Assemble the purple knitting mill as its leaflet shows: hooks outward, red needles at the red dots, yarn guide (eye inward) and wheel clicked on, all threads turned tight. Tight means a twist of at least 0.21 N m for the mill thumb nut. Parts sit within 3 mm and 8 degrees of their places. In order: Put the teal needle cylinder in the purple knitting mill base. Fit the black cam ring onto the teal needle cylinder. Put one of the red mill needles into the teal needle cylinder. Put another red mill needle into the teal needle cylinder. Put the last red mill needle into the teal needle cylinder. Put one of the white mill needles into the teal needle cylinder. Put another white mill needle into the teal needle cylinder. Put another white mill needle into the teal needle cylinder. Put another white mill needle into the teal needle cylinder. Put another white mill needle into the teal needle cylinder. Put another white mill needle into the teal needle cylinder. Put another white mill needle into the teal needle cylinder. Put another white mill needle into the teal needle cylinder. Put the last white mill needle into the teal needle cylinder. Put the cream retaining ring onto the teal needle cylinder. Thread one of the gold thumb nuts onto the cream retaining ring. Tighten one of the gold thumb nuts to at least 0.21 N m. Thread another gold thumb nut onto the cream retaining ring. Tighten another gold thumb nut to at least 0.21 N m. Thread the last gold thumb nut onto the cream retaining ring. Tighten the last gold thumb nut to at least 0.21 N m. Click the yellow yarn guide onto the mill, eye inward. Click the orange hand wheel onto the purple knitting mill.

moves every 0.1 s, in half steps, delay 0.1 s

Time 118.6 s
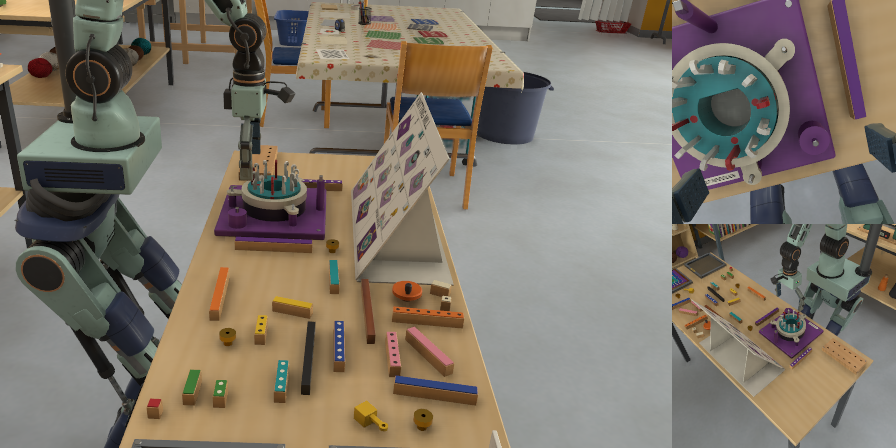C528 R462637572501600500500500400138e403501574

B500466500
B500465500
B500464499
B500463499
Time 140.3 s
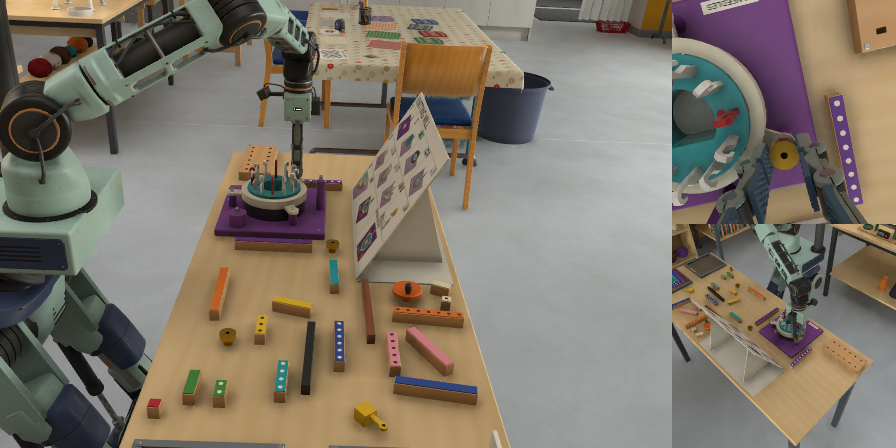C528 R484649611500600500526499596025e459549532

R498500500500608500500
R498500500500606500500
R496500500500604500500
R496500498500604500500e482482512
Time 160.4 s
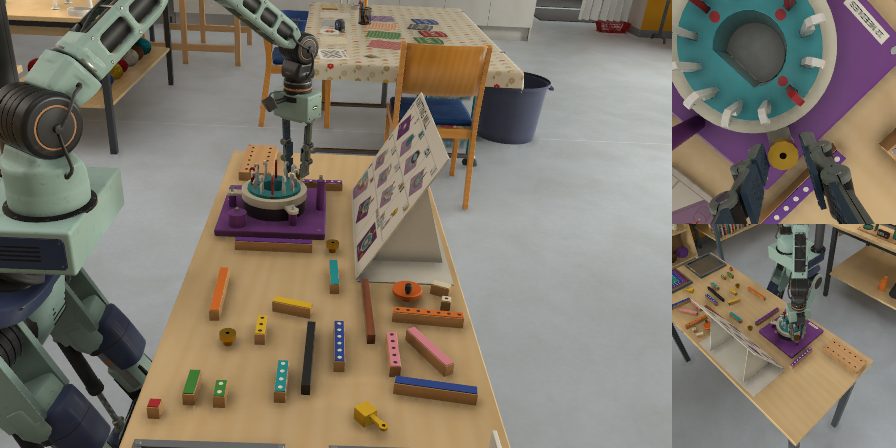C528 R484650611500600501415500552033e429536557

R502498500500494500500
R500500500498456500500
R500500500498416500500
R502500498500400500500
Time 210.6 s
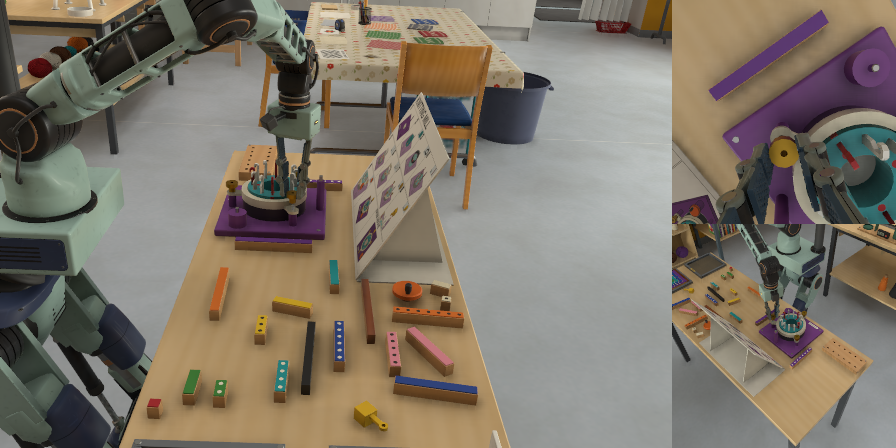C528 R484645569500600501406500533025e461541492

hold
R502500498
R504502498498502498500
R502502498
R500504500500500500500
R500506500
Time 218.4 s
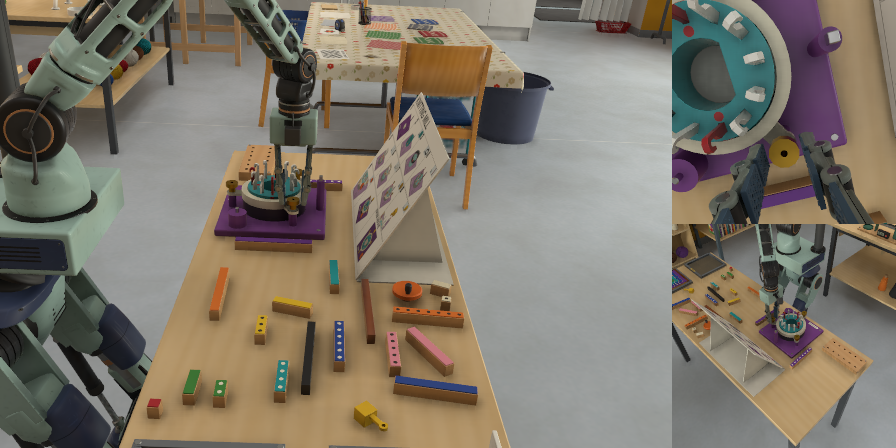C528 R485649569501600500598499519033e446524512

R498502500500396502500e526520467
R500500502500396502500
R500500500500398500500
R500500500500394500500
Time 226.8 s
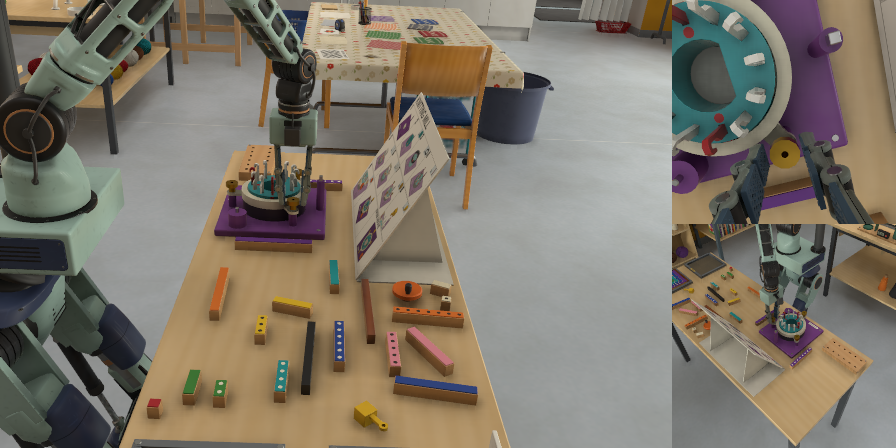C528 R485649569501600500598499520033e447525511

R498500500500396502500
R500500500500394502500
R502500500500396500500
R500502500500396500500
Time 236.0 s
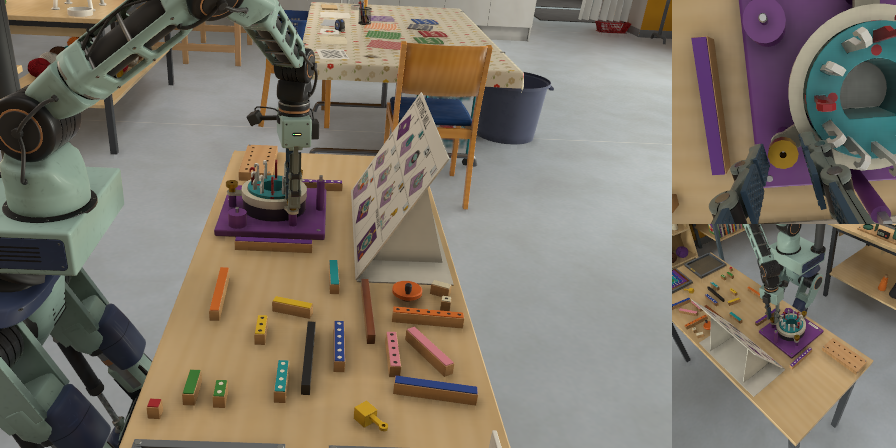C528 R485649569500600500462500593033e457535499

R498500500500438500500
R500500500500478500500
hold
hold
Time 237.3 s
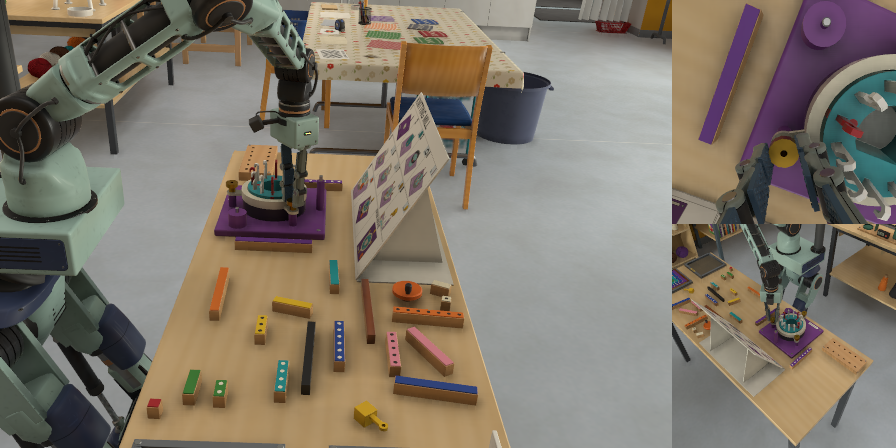C528 R485649569501600500444501583025e458536498

R498500500500604500500
R498500502500610500500
R498500502500608500500
R498500502500610500500
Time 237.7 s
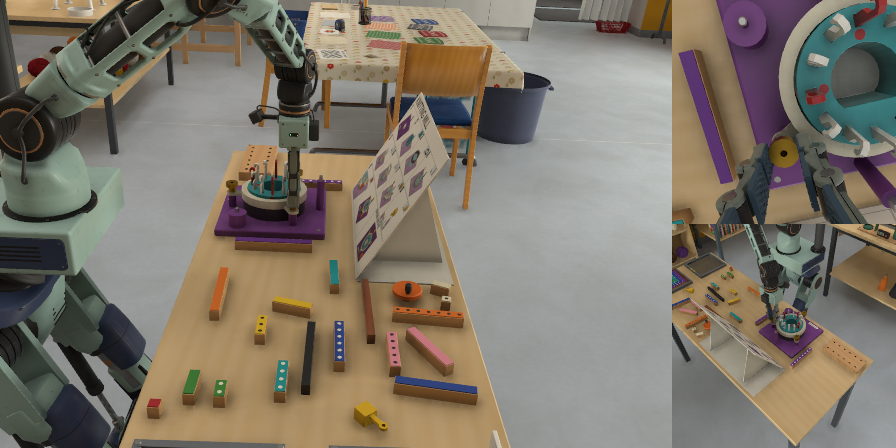C528 R485649569501600500527500596025e453530503

R498500502500610500500
R498500502500610500500
R498500500500610500500
R498500500500608500500
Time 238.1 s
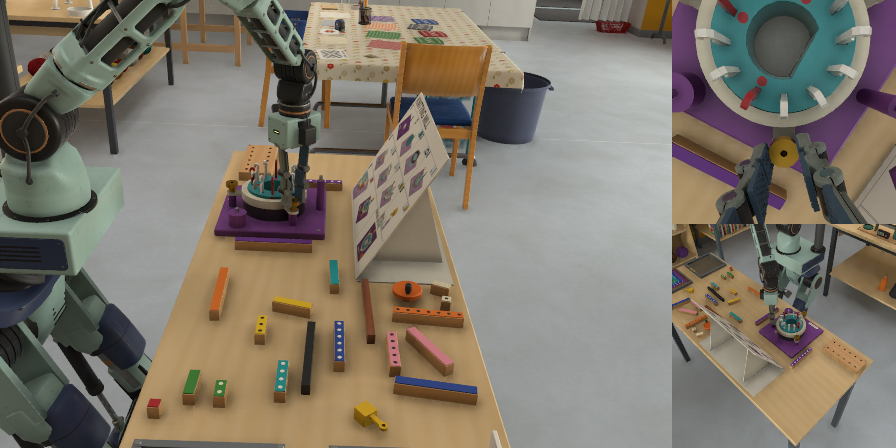C528 R485649569501600500584499554025e448526510

R498500502500608500500
R500500502498608500500
R500500500498608500500e481490526
R500500500500610500500
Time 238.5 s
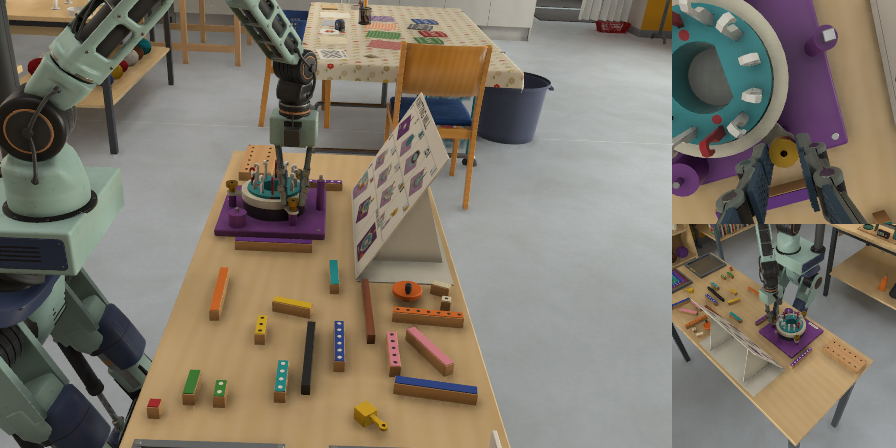C528 R485649569500600500597500477025e443523516

R500500500500610498500
R500500500500608498500
R500500500500608500500
R500500500500608500500
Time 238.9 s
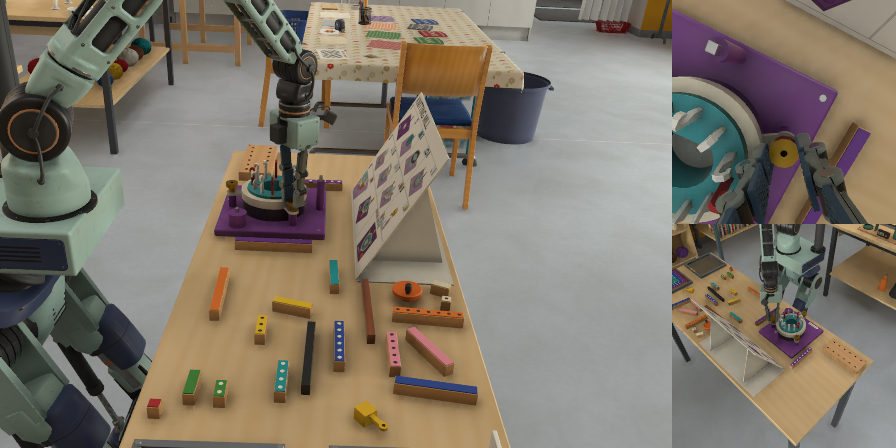C528 R485649569501600501549500413025e439521522

R500500500500608500500
R500500500498608500500
R500500500498610498500
R500500500498608498500
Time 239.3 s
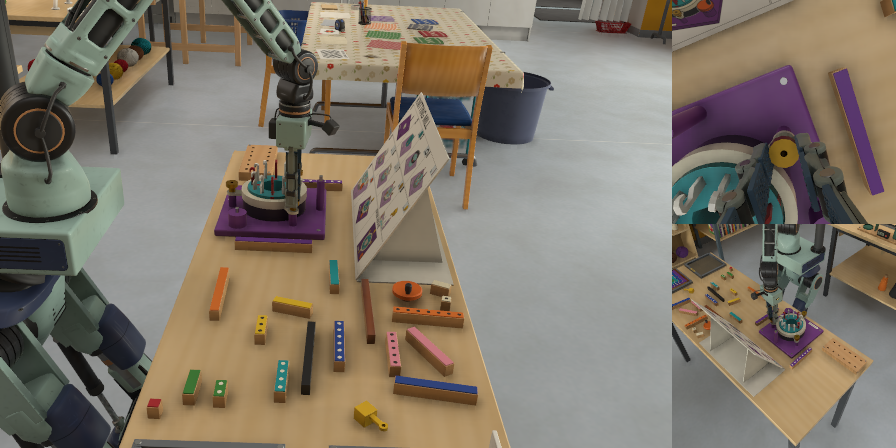C528 R485650569501600500460501408025e434520529

R500500500500608500500
R500500500500608500500
R500500500500608498500
R500500500500608498500
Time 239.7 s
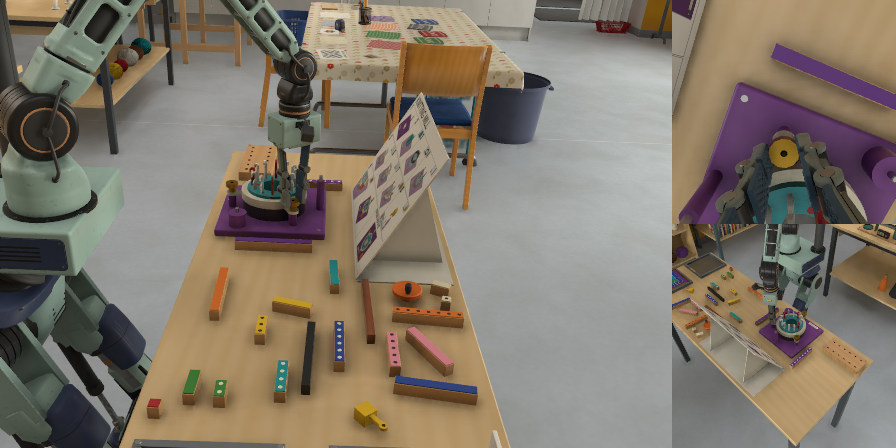C528 R484650569500600501410501456025e430520535

R500500498500610500500e485502524
R500500498500608500500
R500500500498608500500
R500500500498608500500
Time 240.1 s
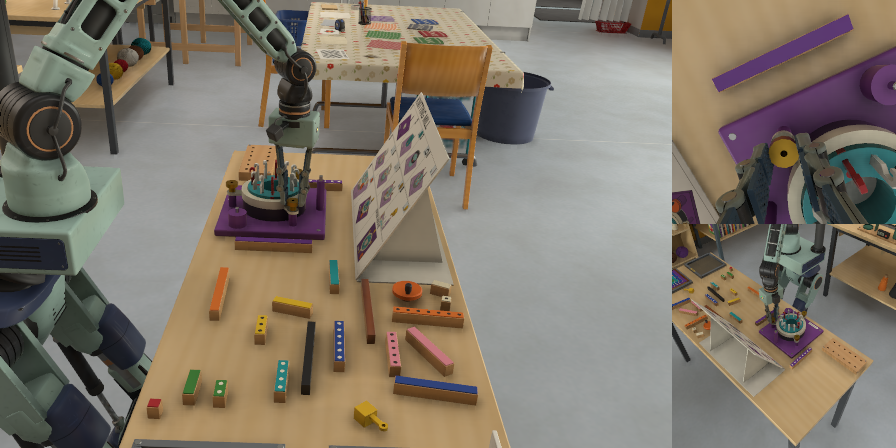C528 R484650569500600501411500546025e426521540

R500500498498608498500
R500500498500602498500e464516550
R502500500500566498500
hold
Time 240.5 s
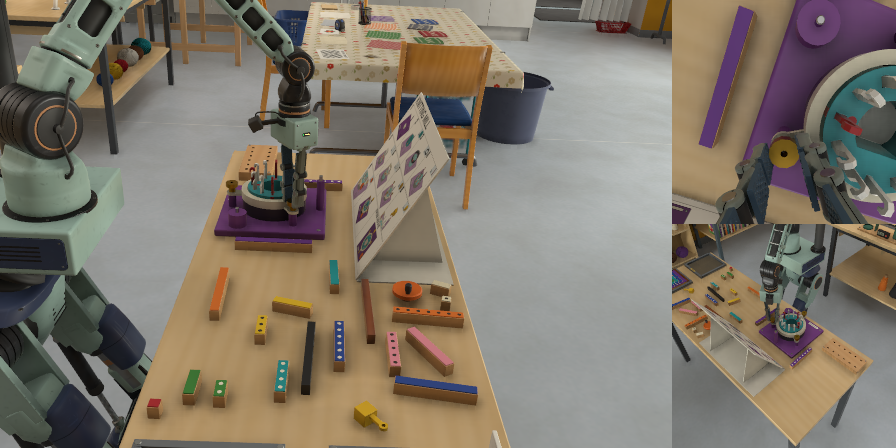C528 R484650569500600501455499589027e420523548

R502500500498506500500
hold
hold
R502500500500502500510
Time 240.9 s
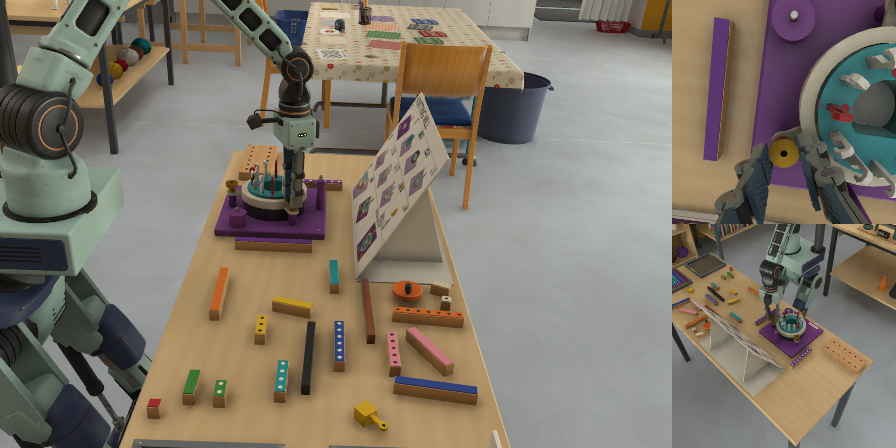C528 R484650569500600501460500591026e420523549

R502500500500502500506
hold
hold
R498496500498498500500
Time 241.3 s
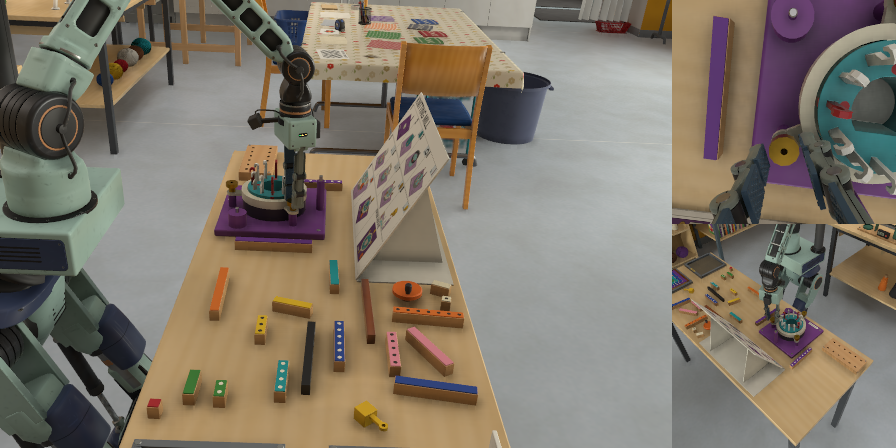C528 R485650569501600501460500592033e421523549

R498478498498492500500e483494504
R500460496500482500510e476486499
R505458476500456500500e489478476
R512466451500426500500e506472452
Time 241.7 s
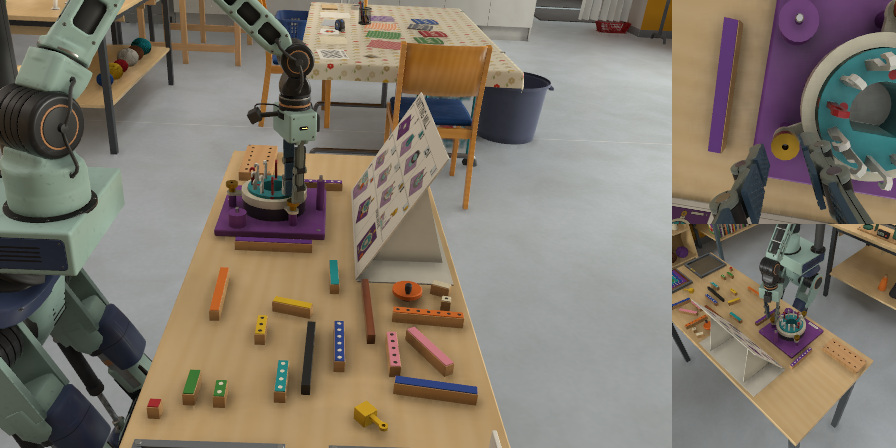C528 R485644568501600500450500587039e417520547

R519480424500410502500
R521494406500402502500
R524506398500400502500
R525508394500400500500
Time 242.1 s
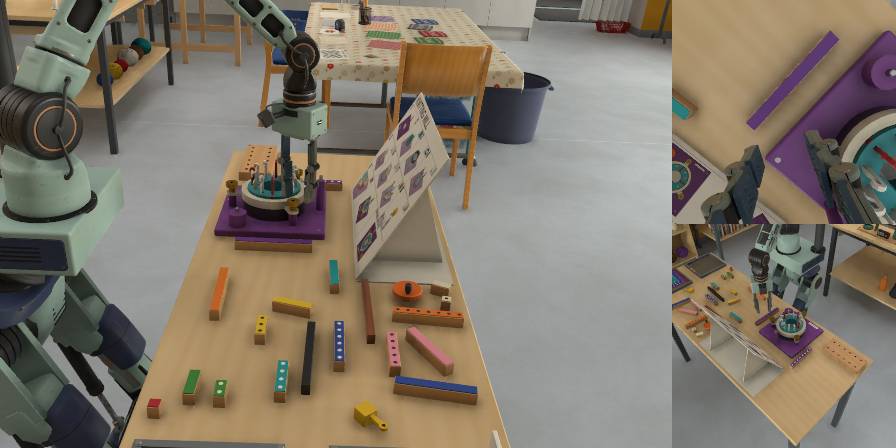C528 R489641551501600500407500537043e423516534

R525508392500400500500
R523508392500402500500
R525508394500402500500
R525508392498400500500
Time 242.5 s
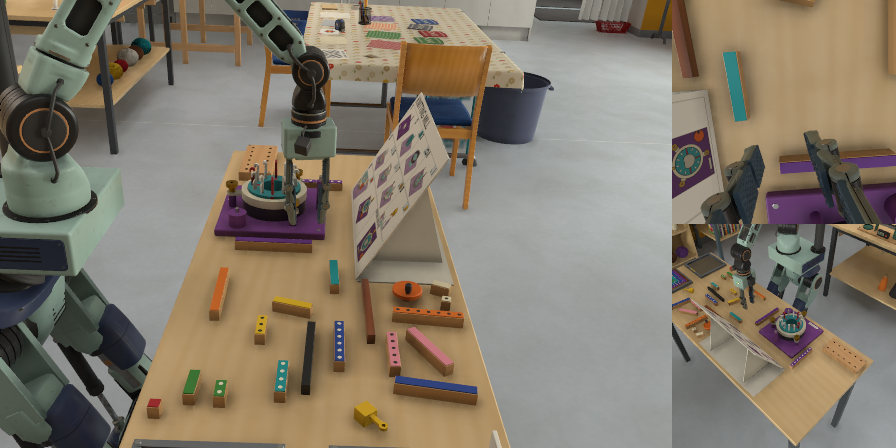C528 R495643528501600501407501464043e430514519

R525508394498400500500
R525508396500402502500
R525510394500402502500
R527510392500402500500
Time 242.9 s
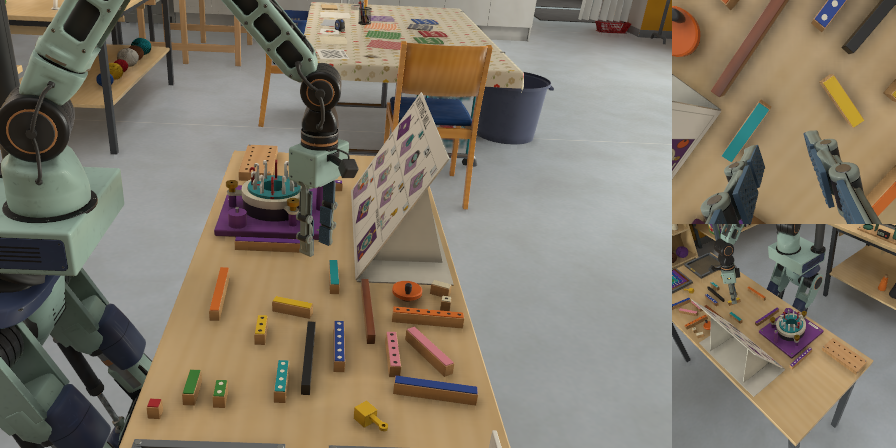C528 R500644505500600500456500410043e436516504

R525508394500402498500
R525508392500400500500
R525508392500398500500
R525510394500400500500
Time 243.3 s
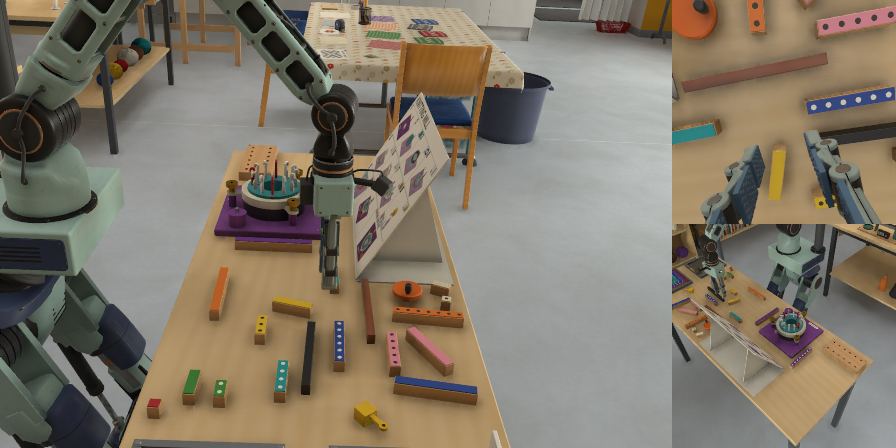C528 R506646481500600500529500404043e441520488

R525508394500402498500
R527508394500402498500
R527508394500402498500
R527510392500400498500
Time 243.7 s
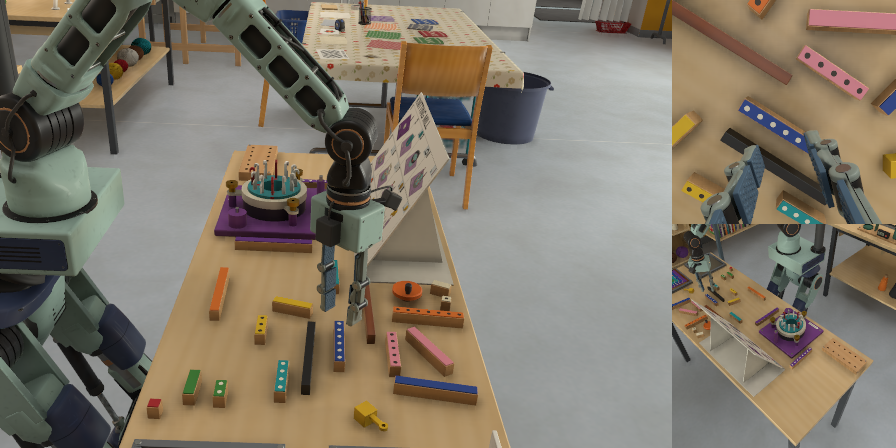C528 R512648458500600501586500449043e443527471

R525510394498400498500
R524514398498400498500
R521522414500406500500
R517530426500410500500
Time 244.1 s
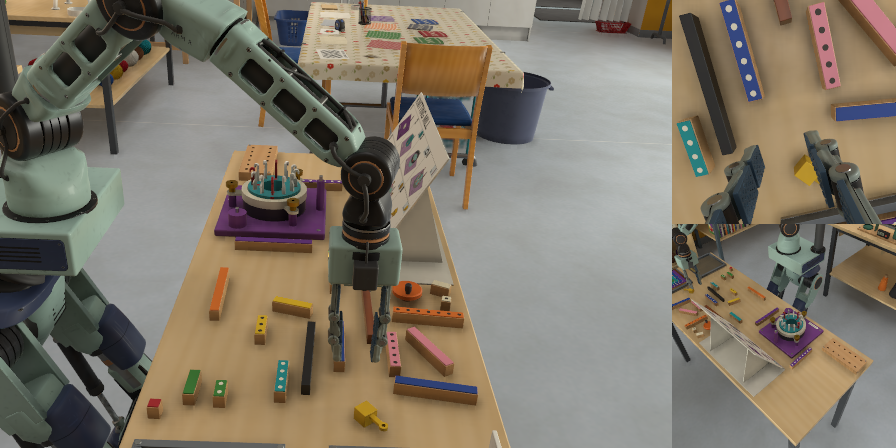C528 R517650436500600500598500520043e445539454

R511534455500430498500
R507532479498452498500
R503520494498476498500
hold
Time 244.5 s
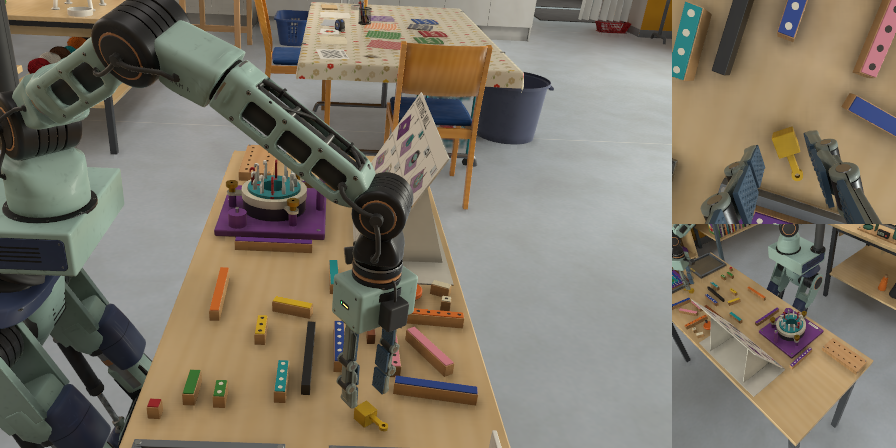C528 R519657427500600500579500562043e445546448

hold
hold
R502514502
R504530500
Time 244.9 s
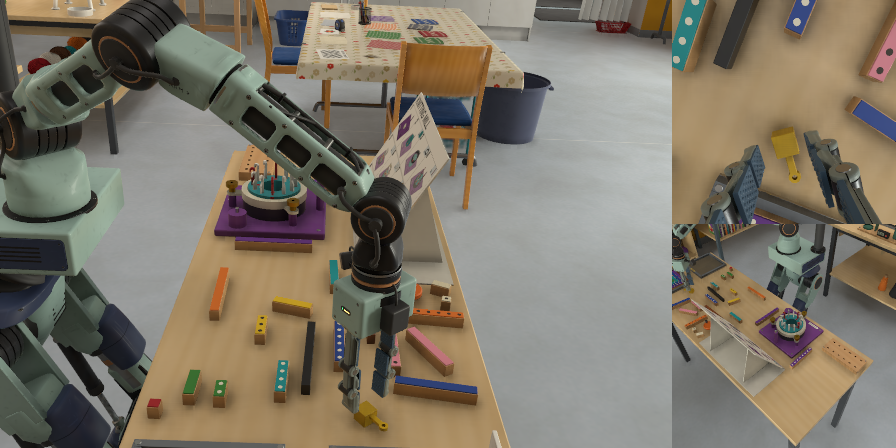C528 R520658427501600500578499563043e446546448

R502538500
R502534500
R502520500
hold
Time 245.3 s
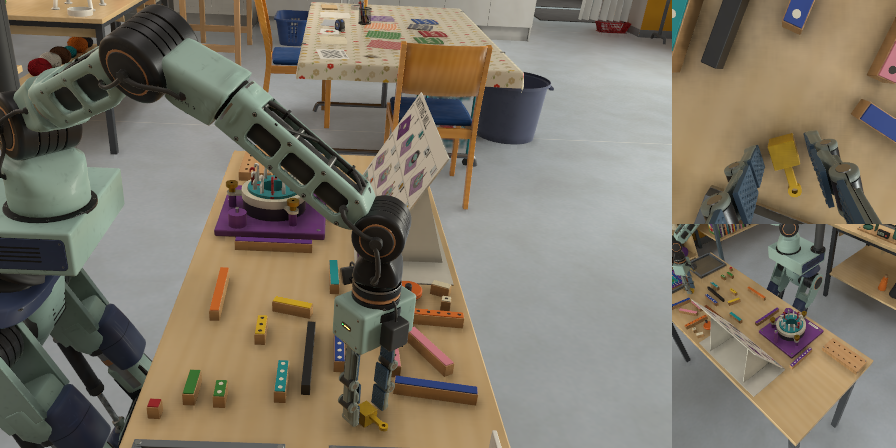C528 R520665427500600500578500562043e448550447

hold
R498500500498500500460
R500500500498500500460
R500500502500500500460
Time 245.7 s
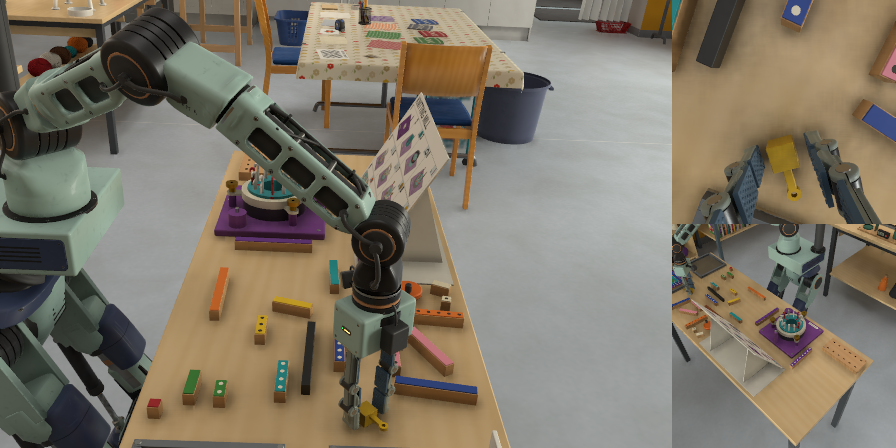C528 R520665427501600499578500562039e448550448

R500500500500500500465
hold
R500500500
hold
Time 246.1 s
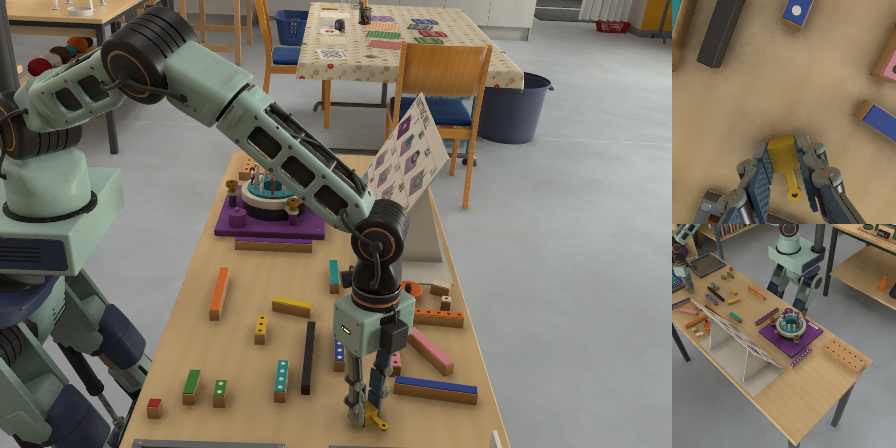C528 R520665427501600499578500562023e448550448

hold
R500476500500502500500
R499450506500506500500
R496436532500522500500
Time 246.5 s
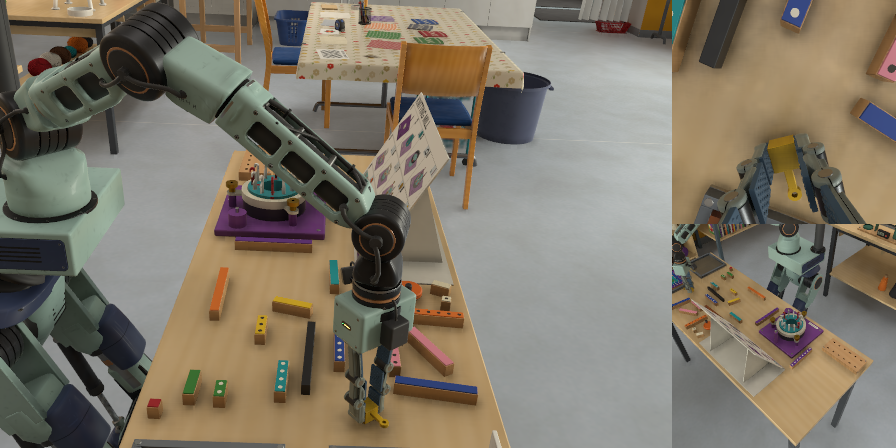C528 R520660427501600499579500561023e446546449

R492440564502538500500
R489454589500542500500
R486472603500542502500
R487482611502542502500
